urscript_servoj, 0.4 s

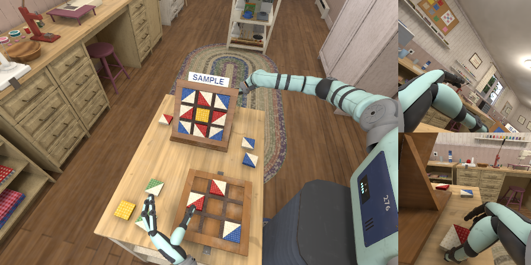R joints 29 67 -21 75 122 -49 15, 569 -404 35, 6 64 -76, 100 -10 0, 45, tips 12 -1 104, 13 78 105, 6 36 62. L joints 25 60 -21 112 44 12 94, 537 188 254, 22 -97 14, -92 -25 -29, 81, tips 13 10 103, 18 -89 104, 3 -89 105. Torso joints 206. Base. Camera 430 315 705, 22 -59 -77, -92 -38 3
servoj([0.5042, 1.1753, -0.3717, 1.3126, 2.1344, -0.8564, 0.2619]) # right
rq_move(111) # right
set_thumb([0.012, -0.001, 0.104]) # right
set_index([0.013, 0.078, 0.105]) # right
set_middle([0.006, 0.036, 0.062]) # right
servoj([0.4425, 1.0547, -0.3685, 1.9631, 0.7702, 0.2101, 1.6325]) # left
rq_move(0) # left
set_thumb([0.013, 0.010, 0.103]) # left
set_index([0.018, -0.089, 0.104]) # left
set_middle([0.003, -0.089, 0.105]) # left
set_torso([0.206])
set_base([0.000, 0.000, 0.0000])

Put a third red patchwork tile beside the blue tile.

servoj([0.4985, 1.1350, -0.3734, 1.2804, 2.1212, -0.8438, 0.2240]) # right
rq_move(141) # right
set_thumb([0.012, 0.007, 0.104]) # right
set_index([0.013, 0.070, 0.105]) # right
set_middle([0.006, 0.036, 0.063]) # right
set_base([0.000, 0.000, -0.0001])
